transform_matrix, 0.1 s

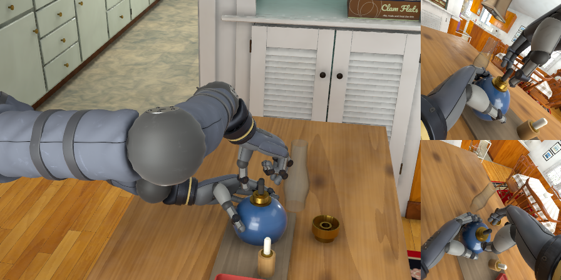R 566 -334 133, 0 0 -100, 97 -23 0, 53, tips 15 13 125, 23 81 126, 7 80 125, -10 40 66, -22 39 60. L 568 -329 58, 23 -91 -34, -97 -20 -13, 96, tips 16 16 122, 22 -95 126, 5 -102 125, -12 -101 121, -27 -93 108. Base. Camera -109 -1003 719, 56 69 -46, 77 -63 0
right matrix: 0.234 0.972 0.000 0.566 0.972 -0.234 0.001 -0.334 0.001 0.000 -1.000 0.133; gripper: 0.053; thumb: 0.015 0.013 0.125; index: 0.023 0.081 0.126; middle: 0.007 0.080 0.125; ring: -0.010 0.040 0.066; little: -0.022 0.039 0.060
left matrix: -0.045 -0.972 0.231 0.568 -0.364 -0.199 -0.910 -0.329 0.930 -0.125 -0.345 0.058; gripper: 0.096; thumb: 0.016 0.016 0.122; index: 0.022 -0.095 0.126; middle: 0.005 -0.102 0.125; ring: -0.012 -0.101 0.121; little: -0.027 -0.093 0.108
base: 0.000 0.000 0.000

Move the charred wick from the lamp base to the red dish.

right matrix: 0.234 0.972 0.002 0.566 0.972 -0.234 0.003 -0.334 0.003 0.001 -1.000 0.124; gripper: 0.044; thumb: 0.015 0.016 0.125; index: 0.023 0.076 0.126; middle: 0.007 0.075 0.125; ring: -0.010 0.041 0.065; little: -0.021 0.039 0.059
left matrix: -0.049 -0.971 0.233 0.568 -0.364 -0.200 -0.910 -0.329 0.930 -0.130 -0.344 0.057; gripper: 0.085; thumb: 0.012 -0.020 0.128; index: 0.020 -0.069 0.125; middle: 0.006 -0.086 0.125; ring: -0.010 -0.095 0.122; little: -0.026 -0.092 0.108
